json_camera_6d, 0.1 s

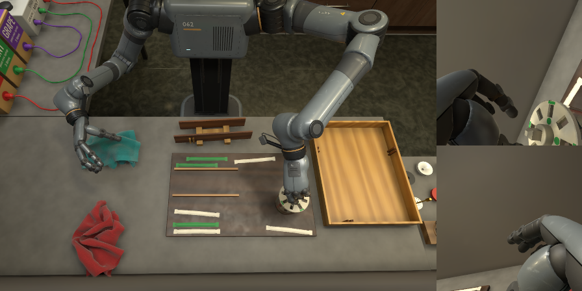R -347 18 817, 80 53 29, -23 71 -67, 96, tips 17 -13 122, 29 106 123, 6 107 125, -18 107 121. L 244 143 782, 46 54 70, 20 -84 51, 20, tips 16 -22 124, 26 -72 126, 6 -45 63, -14 -43 57. Base. Camera 945, 2 -41 -91
{"right": {"position": [-0.347, 0.018, 0.817], "rotation": [0.559, -0.469, -0.684, -0.230, 0.705, -0.671], "gripper": 0.096, "thumb": [0.017, -0.013, 0.122], "index": [0.029, 0.106, 0.123], "middle": [0.006, 0.107, 0.125], "ring": [-0.018, 0.107, 0.121]}, "left": {"position": [0.244, 0.143, 0.782], "rotation": [-0.863, 0.096, 0.496, 0.201, -0.835, 0.512], "gripper": 0.020, "thumb": [0.016, -0.022, 0.124], "index": [0.026, -0.072, 0.126], "middle": [0.006, -0.045, 0.063], "ring": [-0.014, -0.043, 0.057]}, "base": [0.000, 0.000, 0.000]}

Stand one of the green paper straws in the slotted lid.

{"right": {"position": [-0.347, 0.018, 0.817], "rotation": [0.560, -0.468, -0.684, -0.229, 0.705, -0.671], "gripper": 0.096, "thumb": [0.017, -0.013, 0.122], "index": [0.029, 0.106, 0.124], "middle": [0.006, 0.107, 0.125], "ring": [-0.018, 0.107, 0.121]}, "left": {"position": [0.241, 0.136, 0.769], "rotation": [-0.863, 0.096, 0.495, 0.200, -0.836, 0.511], "gripper": 0.020, "thumb": [0.017, -0.023, 0.124], "index": [0.026, -0.074, 0.126], "middle": [0.006, -0.045, 0.063], "ring": [-0.013, -0.043, 0.057]}, "base": [0.000, 0.000, 0.000]}
